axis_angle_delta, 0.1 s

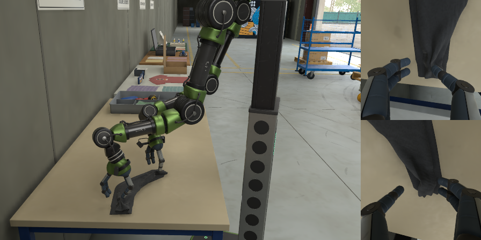R 326 222 881, 0 -1 -100, 76 -65 1, 69, tips 0 -44 145, 12 42 146, -12 43 147. L 379 494 876, 13 4 -99, -97 -21 -14, 41, tips 0 29 145, 12 -29 147, -12 -29 146. Base. Camera -188 1463 1556, 29 -90 -32, -95 -31 2

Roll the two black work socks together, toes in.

right position: 1.8 -1.7 1.3; rotation: -0.04 0.13 -0.99 8.1; gripper: 7.1; thumb: 0.0 0.0 0.0; index: 0.0 0.0 0.0; middle: 0.0 0.0 0.0
left position: 0.0 -1.3 1.2; rotation: 0.19 -0.03 -0.98 11.2; gripper: 4.4; thumb: 0.0 0.2 0.0; index: 0.0 -0.1 0.0; middle: 0.0 -0.1 0.0
base: 0.0 0.0 0.0
